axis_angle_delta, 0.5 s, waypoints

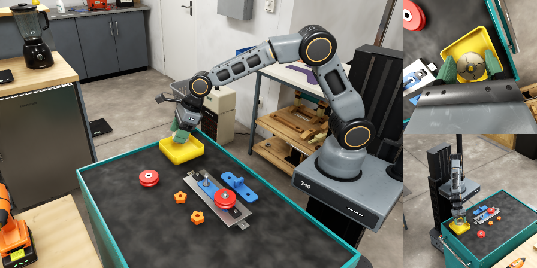R 461 -397 77, 36 -22 -91, -50 -87 1, 57. Base. Camera 975 249 598, -59 -61 -54, -72 69 0

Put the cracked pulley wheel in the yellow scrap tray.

position: -0.1 0.0 -3.3; gripper: 4.7
base: 0.0 0.0 0.0
